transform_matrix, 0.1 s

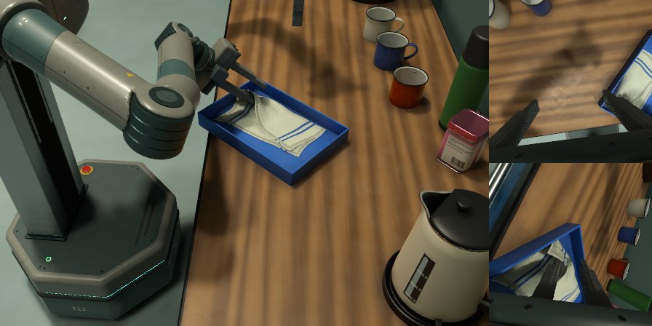R 569 -47 857, 67 30 -68, 62 28 73, 37. L 665 128 996, 0 0 -100, 0 -100 0, 128. Camera 633 -1077 1624, -6 71 -70, 100 8 0
right matrix: -0.408 0.623 0.667 0.569 0.913 0.278 0.299 -0.047 0.001 0.731 -0.682 0.857; gripper: 0.037
left matrix: 1.000 0.002 -0.002 0.665 0.002 -1.000 0.001 0.128 -0.002 -0.001 -1.000 0.996; gripper: 0.128

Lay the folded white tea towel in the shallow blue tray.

right matrix: -0.408 0.623 0.667 0.566 0.913 0.278 0.300 -0.044 0.001 0.731 -0.682 0.856
left matrix: 1.000 0.002 -0.002 0.665 0.002 -1.000 0.000 0.128 -0.002 0.000 -1.000 0.996
